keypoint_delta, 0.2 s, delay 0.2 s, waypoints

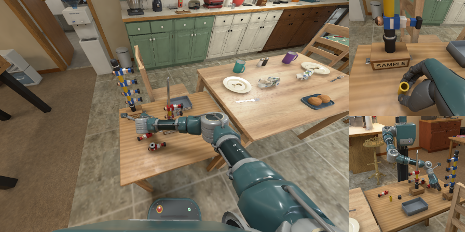R -226 626 433, -45 89 10, 23 1 97, 17, tips 15 28 125, 24 60 125, 7 59 125, -10 42 60, -22 40 54. Base. Head 0 51. Camera 655, 0 78 62, 100 0 0

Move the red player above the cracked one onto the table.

R524465493494500471507500526t500485500i500518500m500520501r500500502l500500502 B500500500 E497499
